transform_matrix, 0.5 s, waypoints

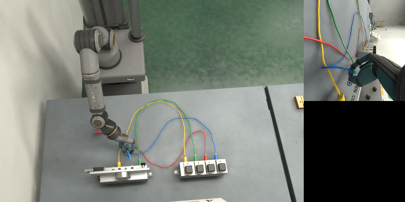R 566 89 61, 68 -2 -74, 3 100 0, 1, tips 10 29 103, 21 47 105, 6 38 52. Base. Camera 814 174 1282, -37 3 -93, 7 100 0
matrix: -0.735 0.034 0.678 0.566 0.026 0.999 -0.022 0.089 -0.678 0.001 -0.735 0.061; gripper: 0.001; thumb: 0.010 0.029 0.103; index: 0.021 0.047 0.105; middle: 0.006 0.038 0.052
base: 0.000 0.000 0.000

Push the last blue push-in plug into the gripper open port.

matrix: -0.737 0.007 0.676 0.584 0.005 1.000 -0.005 0.091 -0.676 -0.001 -0.737 0.047; gripper: 0.000; thumb: 0.017 0.037 0.101; index: 0.014 0.040 0.103
